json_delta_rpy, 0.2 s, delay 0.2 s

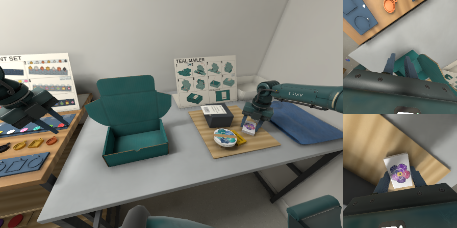R 481 -508 24, 0 -1 -100, -70 -72 1, 53. L 500 277 173, 20 -18 -96, 70 -66 27, 26. Base. Camera 114 -20 460, 77 -18 -61, -22 -97 0

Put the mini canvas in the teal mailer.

{"right": {"position": {"x": 0.1, "y": 0.2, "z": 13.1}, "grip": 0.41}}
